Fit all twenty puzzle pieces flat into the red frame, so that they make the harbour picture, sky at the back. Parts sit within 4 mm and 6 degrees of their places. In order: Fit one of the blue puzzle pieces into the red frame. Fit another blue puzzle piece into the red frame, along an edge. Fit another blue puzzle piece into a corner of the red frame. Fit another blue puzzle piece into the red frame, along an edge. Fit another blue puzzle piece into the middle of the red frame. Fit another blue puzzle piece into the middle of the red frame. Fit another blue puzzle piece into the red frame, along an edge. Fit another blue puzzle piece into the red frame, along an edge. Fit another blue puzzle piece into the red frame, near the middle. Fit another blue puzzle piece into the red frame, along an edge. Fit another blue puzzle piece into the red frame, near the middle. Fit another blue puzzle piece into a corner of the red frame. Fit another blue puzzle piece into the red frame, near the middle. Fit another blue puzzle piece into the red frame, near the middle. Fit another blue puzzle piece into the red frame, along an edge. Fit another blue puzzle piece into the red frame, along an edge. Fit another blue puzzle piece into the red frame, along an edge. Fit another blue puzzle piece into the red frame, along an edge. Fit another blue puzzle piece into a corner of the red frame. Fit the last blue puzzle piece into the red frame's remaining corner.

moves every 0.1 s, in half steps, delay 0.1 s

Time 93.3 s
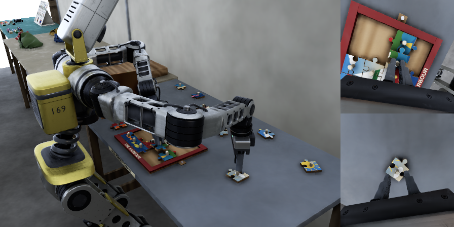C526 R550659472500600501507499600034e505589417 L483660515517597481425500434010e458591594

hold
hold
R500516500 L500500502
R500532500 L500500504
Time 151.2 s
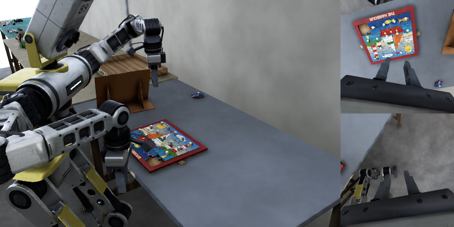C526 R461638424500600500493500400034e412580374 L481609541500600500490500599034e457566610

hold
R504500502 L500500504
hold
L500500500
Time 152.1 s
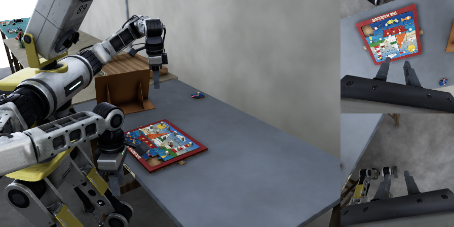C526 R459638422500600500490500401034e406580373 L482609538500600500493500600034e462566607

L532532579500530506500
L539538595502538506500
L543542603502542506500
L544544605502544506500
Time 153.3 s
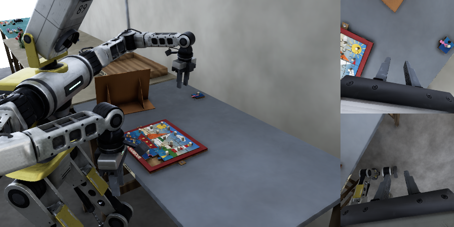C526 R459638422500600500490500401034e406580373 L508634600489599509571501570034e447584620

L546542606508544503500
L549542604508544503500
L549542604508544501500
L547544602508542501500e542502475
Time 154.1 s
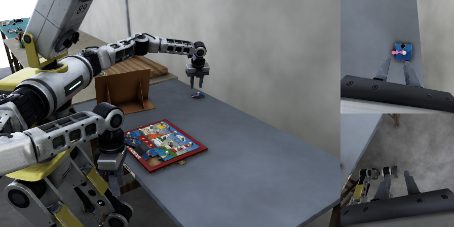C526 R459638422500600500490500401034e406580373 L527654643495597523599501516034e461588612

L513516515504510496500
L506506504
hold
L502500498500500500500
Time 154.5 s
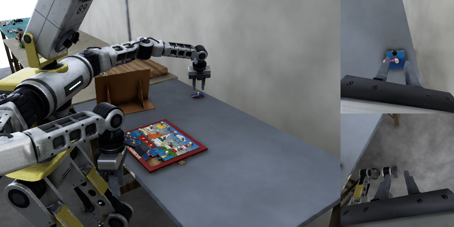C526 R459638422500600500490500401034e406580373 L529658648498597526600500508034e464591609

hold
hold
L500514500
L500530502
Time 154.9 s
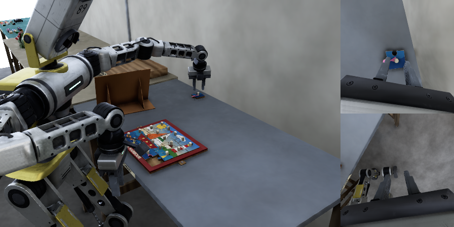C526 R459638422500600500490500401034e406580373 L530658648498597526600500508034e465591609

L500532502
L500524500
L500514500
L500508498498500500466
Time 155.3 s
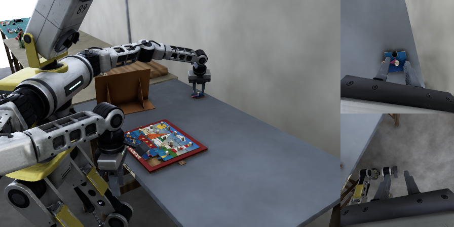C526 R459638422500600500490500401034e406580373 L530664648498597526600500508034e466594608

hold
L500500500500500500500
hold
hold
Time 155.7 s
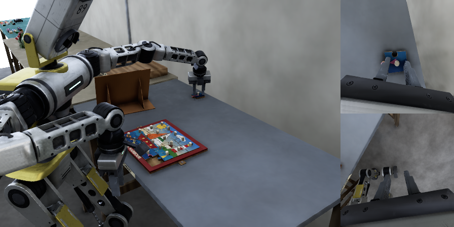C526 R459638422500600500490500401034e406580373 L530665648498597525600500508034e466594607

hold
hold
hold
L500494500500502500500
L500470498500508500500
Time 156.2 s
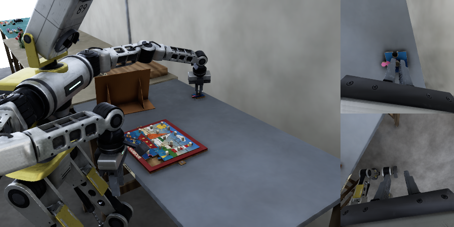C526 R459638422500600500490500401034e406580373 L530665648498597525600500507010e466594607

L498444494500514500500
L490444469500518500500
L480460440500520500500
L473470424500522500500e443480536
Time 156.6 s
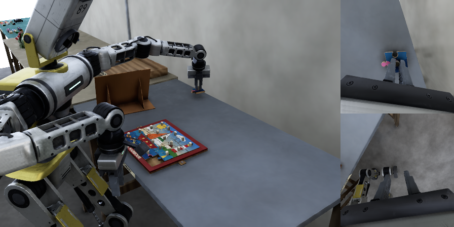C526 R459638422500600500490500401034e406580373 L529656645501597525600500498010e460589612

L469482403500526502500
L462494383500530502500
L459500375498532500500
L459500373498532500500
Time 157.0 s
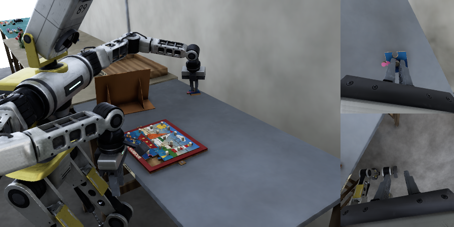C526 R459638422500600500490500401034e406580373 L522652625506596526598500479010e449587620

L459502373498532502500
L459504373500532502500
L459502371500532502500
L457502371498532502500e529488484
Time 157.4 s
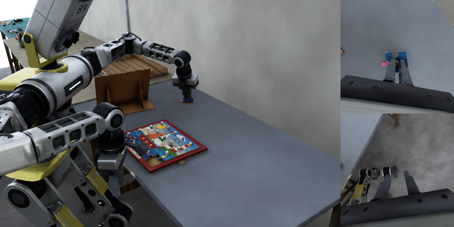C526 R459638422500600500490500401034e406580373 L513652597512596523590500456010e445588621

L459502371498532502500e542484479
L459502373498532502500e554484468
L459502373500532502500e565482459
L459502371500532502500e574482449
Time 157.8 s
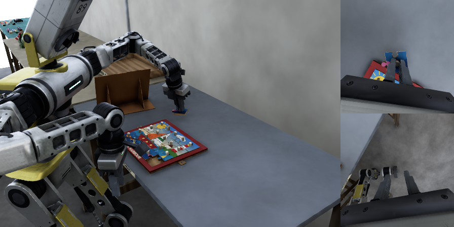C526 R459638422500600500490500401034e406580373 L503652570517597520576500436010e454585617

L457502371498532502500e579482432
L459502371498532500500
L459500373498532500500
L459500373498532502500
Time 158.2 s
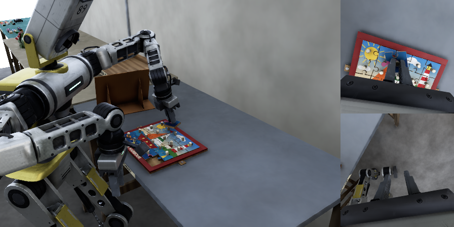C526 R459638422500600500490500401034e406580373 L494652542521597515559500419010e471581602

L459502373500532502500e568490387
L459504375500532500500e557492376
L461508381498530500500
L466512393498528500500
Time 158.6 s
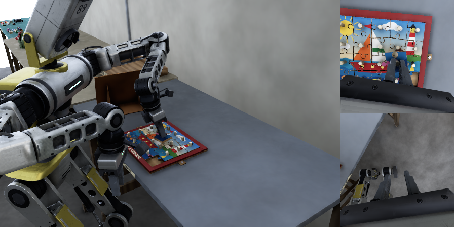C526 R459638422500600500490500401034e406580373 L485652515524597510537501407010e485579577

L476518422498522500500
L485524453500514500500
L494532477
L498536494
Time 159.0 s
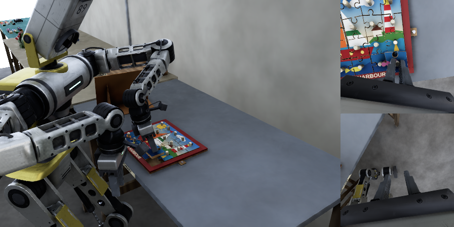C526 R459638422500600500490500401034e406580373 L479657497525597506521501402010e489584557

L500524500
L502508500
hold
hold
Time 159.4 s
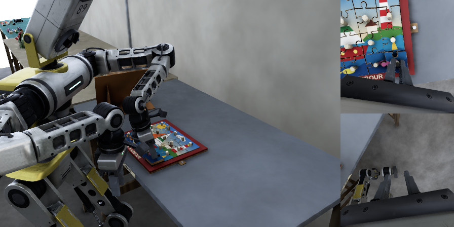C526 R459638422500600500490500401034e406580373 L479661496525597506521500402010e489586557

hold
hold
hold
L500500502
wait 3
L502502500
L502504500498502500500
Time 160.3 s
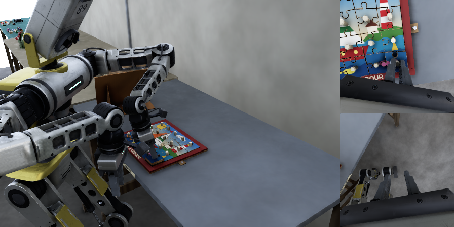C526 R459638422500600500490500401034e406580373 L479661496525597506521500402010e489586557

L500504500
L498502500500500500500
L498502500
L498502498
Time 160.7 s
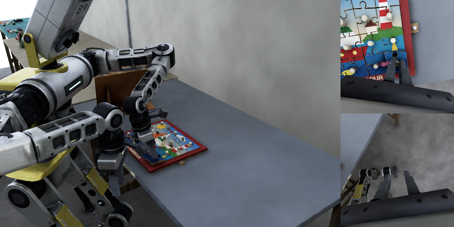C526 R459638422500600500490500401034e406580373 L479662497525597505521500402010e489586557

hold
L502502498
L502504500
L502508500
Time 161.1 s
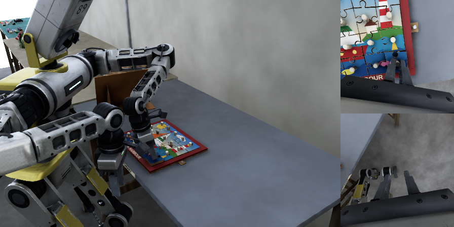C526 R459638422500600500490500401034e406580373 L479662496525597505521500402010e489586557

L500510502
L500514502
hold
L500514502
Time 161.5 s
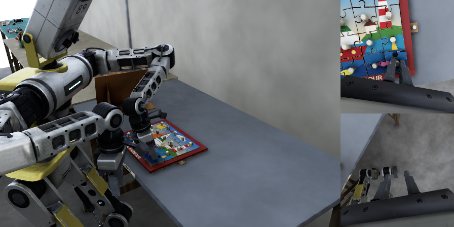C526 R459638422500600500490500401034e406580373 L479662496526596505521499402010e489586557

hold
hold
L502500500
L502496500
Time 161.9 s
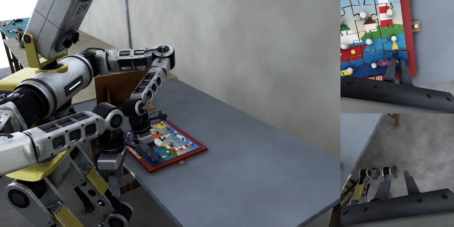C526 R459638422500600500490500401034e406580373 L479664496525597505521500402010e489587557

hold
L500496498
hold
L498498498
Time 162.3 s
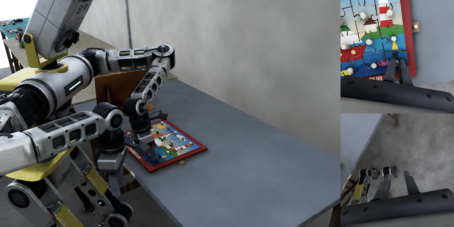C526 R459638422500600500490500401034e406580373 L479663496525597505521500402010e489587557

L498496500
L500494500
L500496500
hold
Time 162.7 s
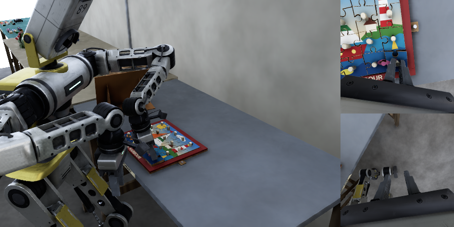C526 R459638422500600500490500401034e406580373 L479662496525597505521500402010e489587557

hold
hold
L500500502500496500500
L500500502500492500500
L498502500
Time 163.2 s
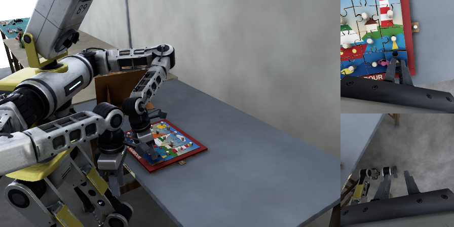C526 R459638422500600500490500401034e406580373 L478662496525597506523500403010e489586557

L498504500
L500504500
L500504498
L502504498
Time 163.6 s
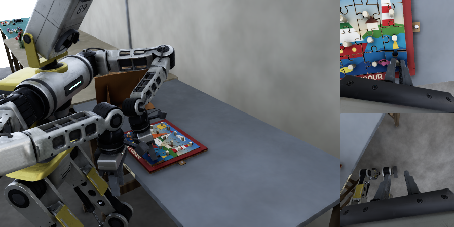C526 R459638422500600500490500401034e406580373 L478663496525597506524500403010e489587556

L504502500
L504502502
hold
L498500502
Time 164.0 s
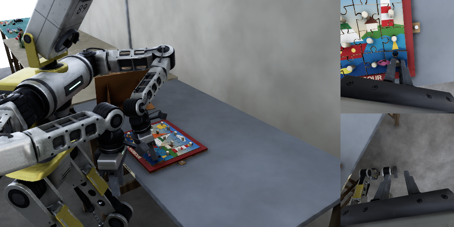C526 R459638422500600500490500401034e406580373 L479663496525597506524500403010e489587557

L496502502
L498504500
L500506498
L500508498
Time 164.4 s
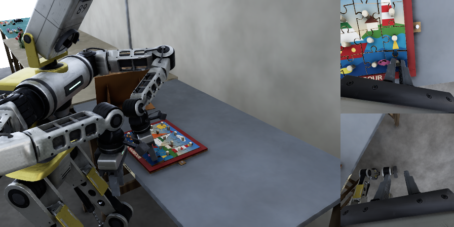C526 R459638422500600500490500401034e406580373 L478664496525597506524500403010e489588556

L500512500
hold
L498506500500500502500
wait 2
L498504500
L498500500
L498500500500498496500e501490492
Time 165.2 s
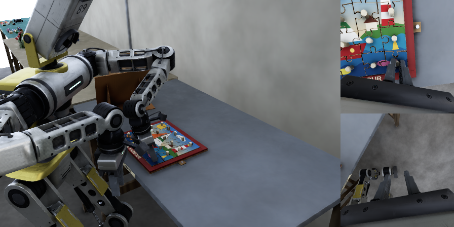C526 R459638422500600500490500401034e406580373 L479664496525597506525500403010e490588556

L500500500503498492500e501492486
L500498498503498490500
L502498498503498490500
L502496500
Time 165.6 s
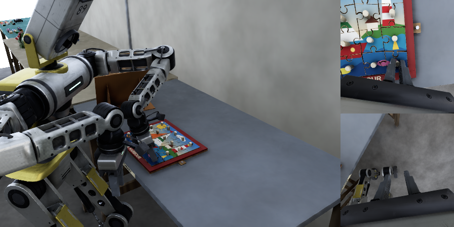C526 R459638422500600500490500401034e406580373 L479664496529595508526500403010e490587554

L500496500
L500496500
hold
hold
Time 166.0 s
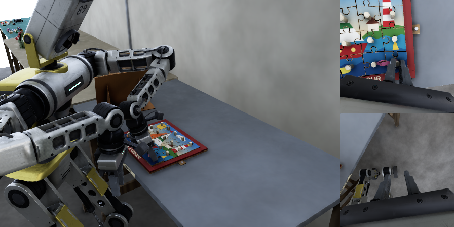C526 R459638422500600500490500401034e406580373 L479663496532594508526500404010e490587553

hold
L500504500
L500508500
L500508500
L500506500
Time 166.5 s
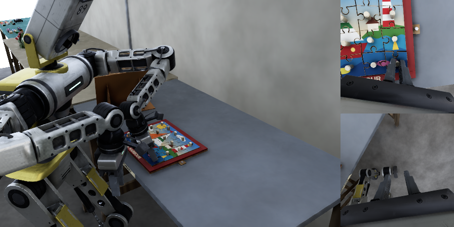C526 R459638422500600500490500401034e406580373 L479664496532594509526500404010e490587553

hold
hold
L500504500500498500524
hold
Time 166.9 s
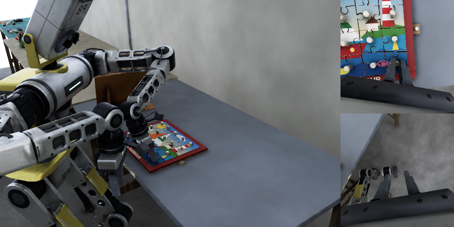C526 R459638422500600500490500401034e406580373 L479664496532594509527500404010e490587553

hold
hold
L498488502500508504500
L498458502499520512500
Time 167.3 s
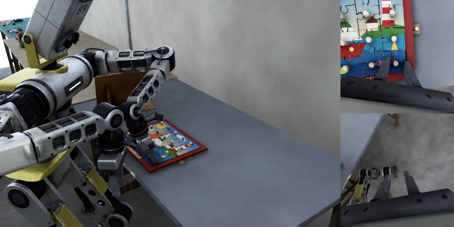C526 R459638422500600500490500401034e406580373 L479664496532594509527500404034e490587552

L486426495497534520500
L461404485498548528500
L441400478500554530500
L432410475502552528500
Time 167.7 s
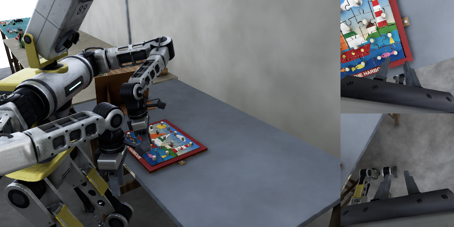C526 R459638422500600500490500401034e406580373 L473647494517599500498501400034e489579559

L435430479504544524500
L451450484505532518500e497478480
L471472490503518512500
L488490495
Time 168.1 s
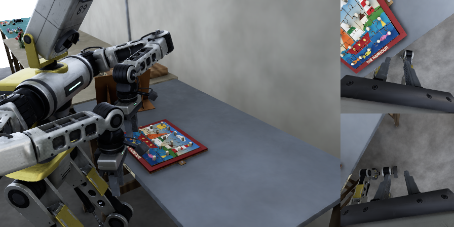C526 R459638422500600500490500401034e406580373 L461634490501600500469500405034e488573557

hold
L500500500500500500500
hold
hold
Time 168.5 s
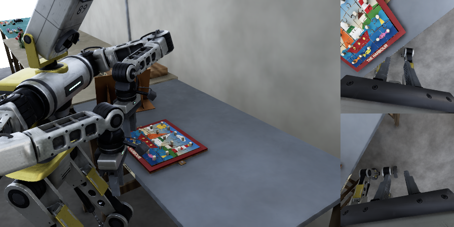C526 R459638422500600500490500401034e406580373 L460633490500600500468500405034e487572556

hold
hold
hold
hold
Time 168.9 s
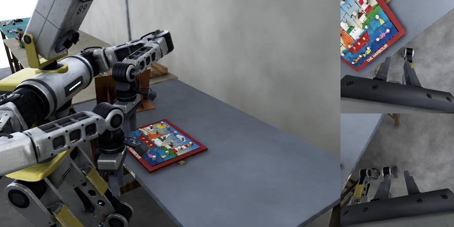C526 R459638422500600500490500401034e406580373 L460633490500600500468500405034e488572556

done
